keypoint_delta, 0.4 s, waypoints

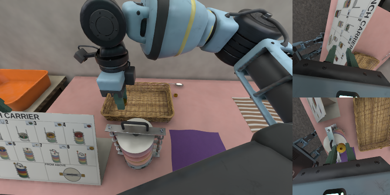R -73 259 235, 0 100 0, 7 0 100, 27. L -375 239 170, 0 100 0, -7 0 100, 32. Base. Head -18 46. Camera 1370, 0 72 70, 100 0 0

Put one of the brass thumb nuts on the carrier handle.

R456510466499500504499500496 L500500500 B500500500
